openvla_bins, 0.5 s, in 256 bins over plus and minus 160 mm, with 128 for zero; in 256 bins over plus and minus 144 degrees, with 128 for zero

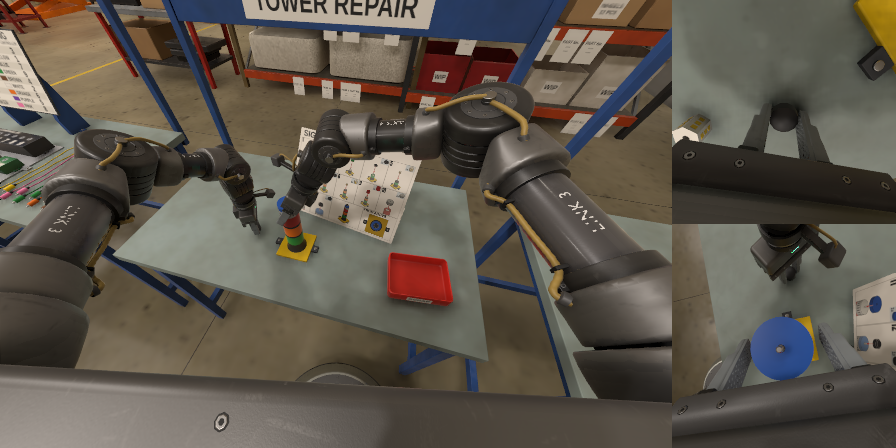R -139 -41 643, -48 44 76, 26 -75 60, 80. L -292 12 819, 0 63 78, 26 75 -61, 31. Base. Camera 664, 0 -63 -78

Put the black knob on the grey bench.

128 128 128 128 128 128 93 128 129 129 128 128 128 115 128 128 128
